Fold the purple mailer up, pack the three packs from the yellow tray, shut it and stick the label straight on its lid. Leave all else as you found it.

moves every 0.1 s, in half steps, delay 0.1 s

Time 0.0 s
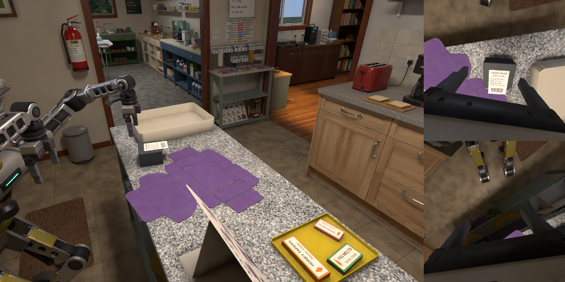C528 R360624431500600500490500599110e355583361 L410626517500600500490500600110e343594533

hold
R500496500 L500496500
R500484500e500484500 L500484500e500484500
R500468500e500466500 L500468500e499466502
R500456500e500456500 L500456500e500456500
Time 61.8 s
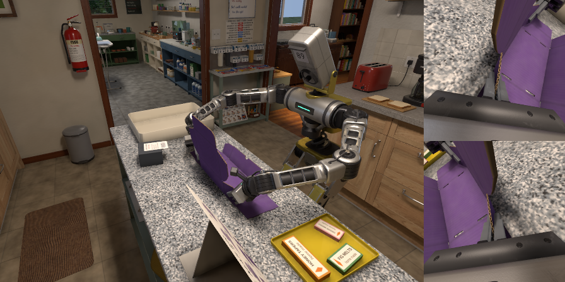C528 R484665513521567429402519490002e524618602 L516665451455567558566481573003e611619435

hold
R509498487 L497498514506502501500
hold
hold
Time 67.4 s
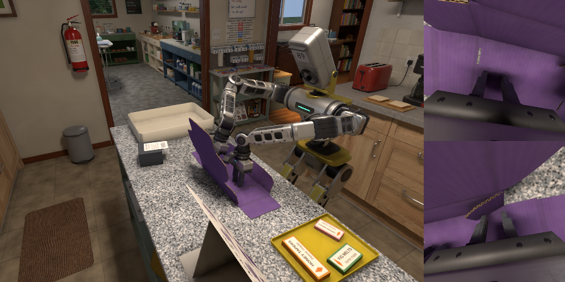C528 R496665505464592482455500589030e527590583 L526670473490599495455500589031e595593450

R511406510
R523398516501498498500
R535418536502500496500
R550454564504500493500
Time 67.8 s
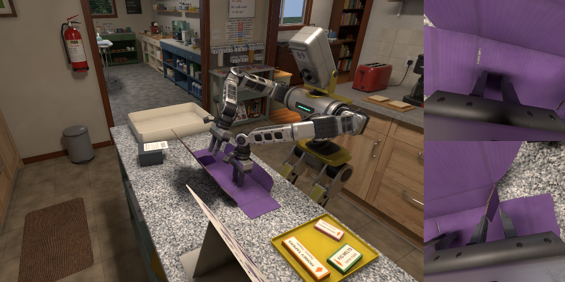C528 R501647509464592481454500589030e530579591 L526670473490599495455500589031e595593450

R561488586506500489500
R567504596506500489500e514486586
R569506597506500489500e518490586
R569504597506500489500
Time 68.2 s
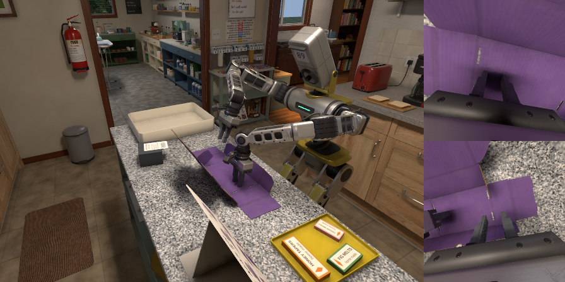C528 R515643528470594484454500589030e532576609 L526670473490599495455500589031e595594450

R565512595508502489500
R549544571
R524578540504500493500
R489592508e481534493
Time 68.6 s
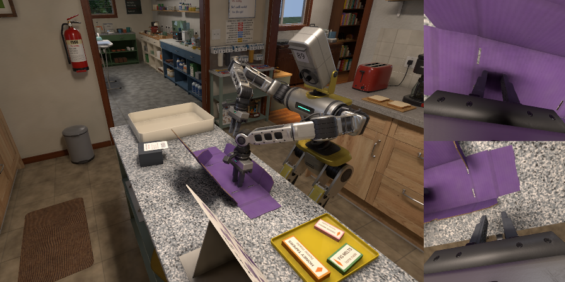C528 R527649545475596487454500589030e534581622 L526670473490599495455500589031e595594450

R458582485e476528467
R438546472502500496500
R429512467503500495500
R437500456503500495500
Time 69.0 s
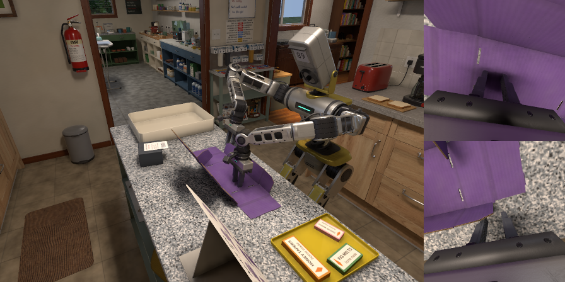C528 R517663542479597489454500589030e529585615 L526670473490599495455500589031e595593450

R454502442504500493500
R474506432505500491500
R493508427504500493500
R516510430504500493500
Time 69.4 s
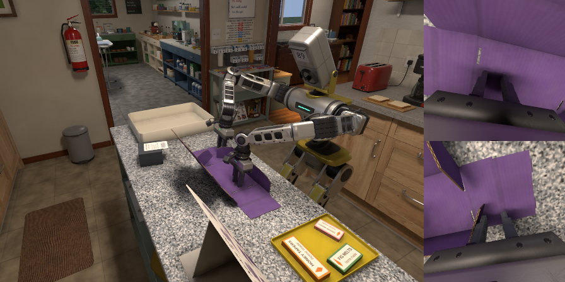C528 R509664529485599492454500589030e526588599 L526670473490599495455500589031e595593450

R535512437505500491500e501502428
R553514451504500493500
R558514467502500496500
R526506480
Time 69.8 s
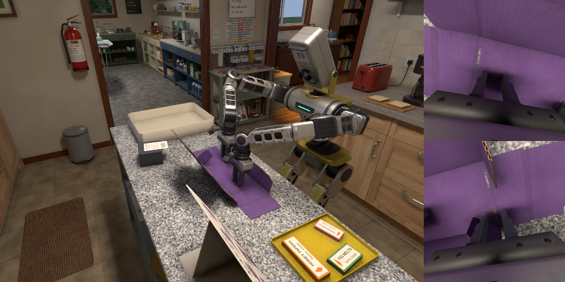C528 R518666517490599495454500589030e527588587 L526670473490599495455500589031e595593450

R490492484
R480456490
R488422494
R491406495
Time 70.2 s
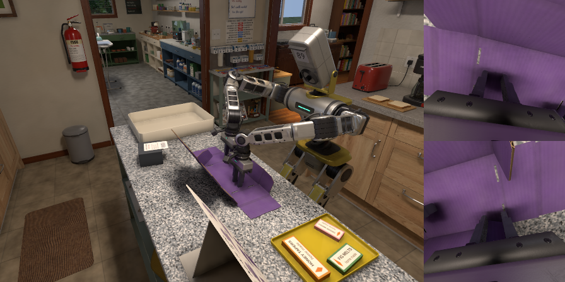C528 R518662514490599495454500589030e527587586 L526670473490599495455500589031e595593450

R493412496501500498500
R496446498
hold
R498502499
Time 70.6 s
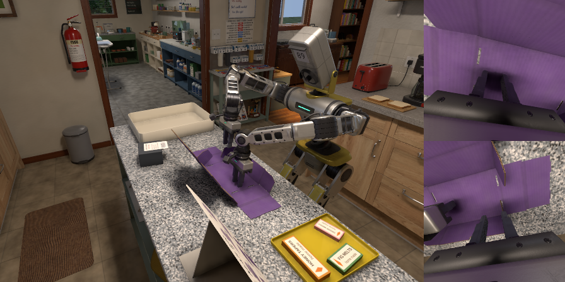C528 R517644514491599495454500589030e530580587 L526670473490599495455500589031e595593450

hold
hold
hold
R496504498
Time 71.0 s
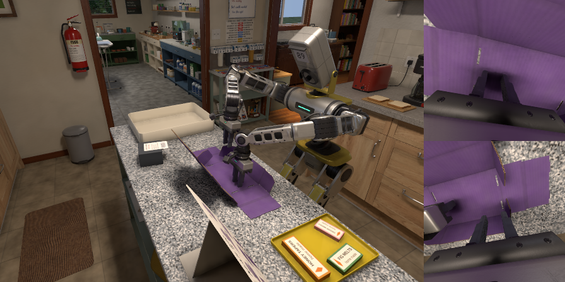C528 R517645514491599495454500589030e530580587 L526670473490599495455500589031e595593450

hold
hold
R498502499
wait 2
L503484499
